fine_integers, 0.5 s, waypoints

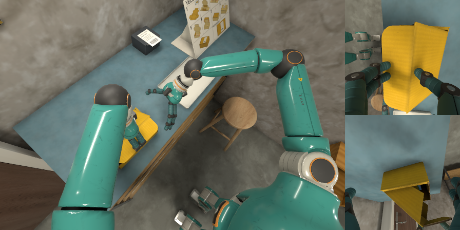R 575 -156 941, 22 57 -79, -93 37 1, 126, tips 0 -93 133, 12 92 135, -12 92 135. L 551 10 1008, -7 2 -100, 100 -5 -7, 45, tips 0 32 145, 12 -30 147, -12 -30 146. Base. Camera 385 80 1552, 19 -39 -90, -78 -62 11
57544,-15570,94144,-14355,21131,5009,12610,0,-9291,13338,1151,9174,13495,-1152,9160,13493,55143,978,100753,-22305,-21186,493,4493,0,3165,14543,1152,-3032,14665,-1151,-3044,14619,0,0,0

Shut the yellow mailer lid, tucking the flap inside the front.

58906,-13725,93233,-17085,18251,6811,12610,0,-9308,13325,1152,9118,13512,-1151,9189,13475,55135,964,100734,-22304,-21184,495,4455,0,3088,14543,1152,-2974,14665,-1151,-3045,14719,-18,-1,0
